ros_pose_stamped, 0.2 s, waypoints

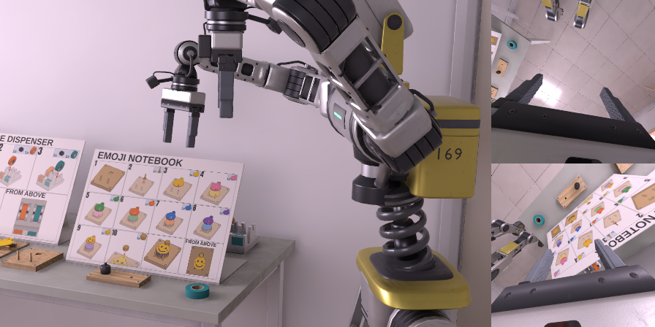R 412 -474 1083, 10 9 -99, 64 -77 0, 79. L 321 117 1242, 0 0 -100, 0 100 0, 110. Base. Camera 361 1376 1400, -6 -98 -20, -100 6 2
right_pose: {position: {x: 0.4120, y: -0.4739, z: 1.0826}, orientation: {x: -0.939, y: -0.338, z: -0.061, w: 0.023}}
right_gripper: {position: 0.0791}
left_pose: {position: {x: 0.3206, y: 0.1173, z: 1.2422}, orientation: {x: 0.000, y: 1.000, z: 0.000, w: 0.000}}
left_gripper: {position: 0.1100}
base: {forward: 0.0000, left: 0.0000, turn_left: 0.000}

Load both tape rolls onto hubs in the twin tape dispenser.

right_pose: {position: {x: 0.4031, y: -0.4318, z: 1.0538}, orientation: {x: -0.923, y: -0.386, z: -0.003, w: 0.005}}
left_pose: {position: {x: 0.3207, y: 0.1173, z: 1.2421}, orientation: {x: 0.000, y: 1.000, z: 0.000, w: 0.000}}
base: {forward: 0.0001, left: 0.0000, turn_left: 0.000}
